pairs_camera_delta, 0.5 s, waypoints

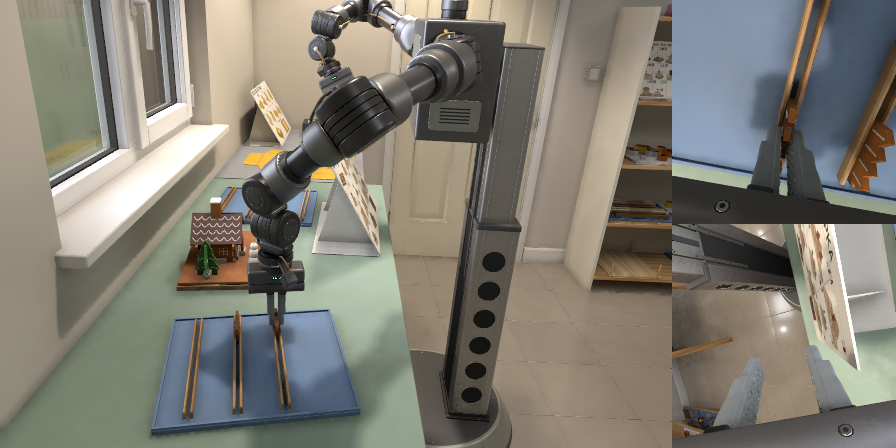R 45 -374 1684, 43 90 7, -89 41 21, 40. L -124 195 1077, -4 92 38, -98 3 -18, 8. Base. Camera 636, 3 -92 -38

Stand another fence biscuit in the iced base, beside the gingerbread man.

R: position x=+0 y=+0 z=+0 | L: position x=+1 y=-21 z=-6 grip=-7 | base forward=+0 left=+0 turn_left=+0.0
